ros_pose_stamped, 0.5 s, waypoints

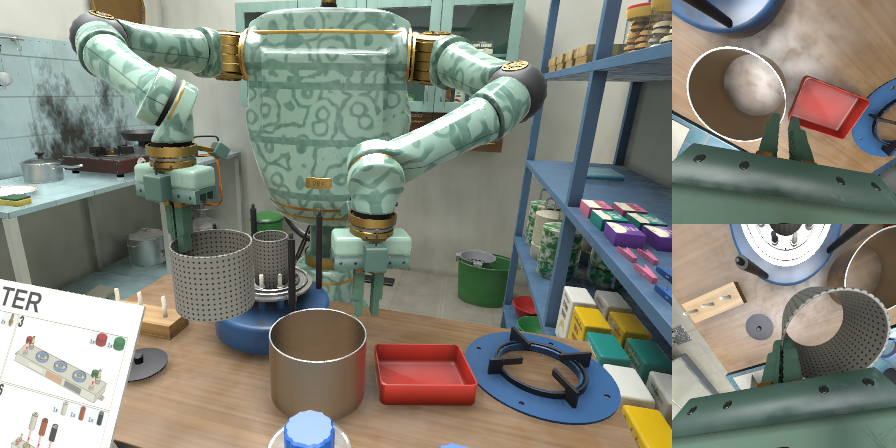R 496 -150 234, -1 0 -100, 25 97 -1, 2. L 485 138 145, 0 -2 -100, -27 96 -2, 14. Base. Camera 1066 169 463, -94 -13 -30, -14 99 2
right_pose: {position: {x: 0.4962, y: -0.1497, z: 0.2337}, orientation: {x: -0.128, y: -0.992, z: 0.002, w: 0.006}}
right_gripper: {position: 0.0023}
left_pose: {position: {x: 0.4849, y: 0.1379, z: 0.1455}, orientation: {x: 0.134, y: -0.991, z: 0.010, w: 0.002}}
left_gripper: {position: 0.0137}
base: {forward: 0.0000, left: 0.0000, turn_left: 0.000}

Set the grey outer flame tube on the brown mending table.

right_pose: {position: {x: 0.5223, y: -0.1543, z: 0.1269}, orientation: {x: -0.125, y: -0.992, z: 0.002, w: 0.000}}
right_gripper: {position: 0.0002}
left_pose: {position: {x: 0.4847, y: 0.1380, z: 0.1455}, orientation: {x: 0.134, y: -0.991, z: 0.010, w: 0.002}}
base: {forward: 0.0000, left: -0.0001, turn_left: 0.000}
